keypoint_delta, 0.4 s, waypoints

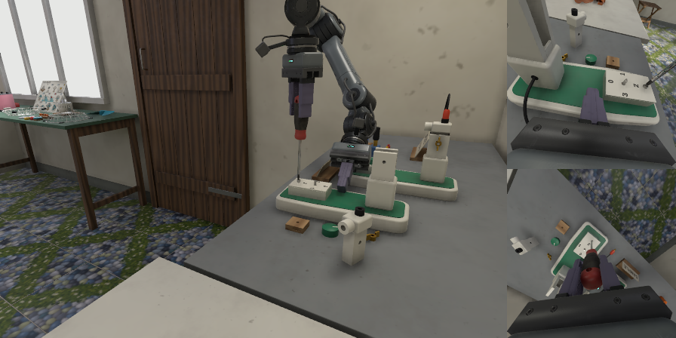R 105 93 685, 0 100 0, -37 0 93, 32. L 211 275 672, -39 56 -73, -88 1 47, 0. Base. Camera 1127, -1 32 95, 100 2 0

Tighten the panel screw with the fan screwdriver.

R500496503512500517488500479 L500503501500502502500502502 B500500500
